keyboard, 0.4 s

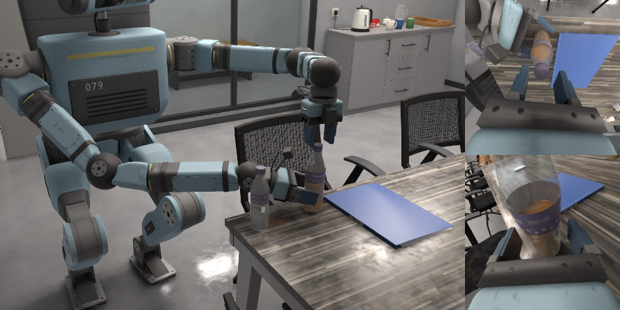R 216 594 1123, 97 23 -2, -2 0 -100, 82. L 226 444 1119, 0 100 0, 94 0 33, 46. Camera 650, 0 40 92, 100 0 0

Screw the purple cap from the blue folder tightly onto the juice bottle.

R> a51 r14 w1 L> a23 r48 w30 z14
